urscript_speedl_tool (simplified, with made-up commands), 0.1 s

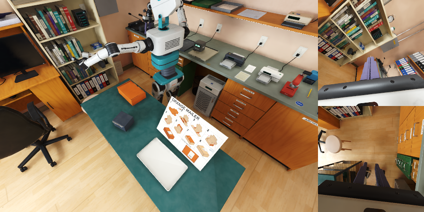R -153 640 1667, -20 98 -7, 81 21 55, 30. L -692 636 1185, -30 14 94, 31 -92 24, 0. Base. Camera 920, -1 77 64, 100 2 0

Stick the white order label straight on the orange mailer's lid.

right: speedl(in_tool([0.000, 0.000, 0.000, 0.00, 0.00, 0.00]), a=5)
right: rq_move(195)
left: speedl(in_tool([0.000, 0.000, 0.000, 0.00, 0.00, 0.00]), a=5)
left: rq_move(255)
set_base([0.308, -0.003, 0.07])
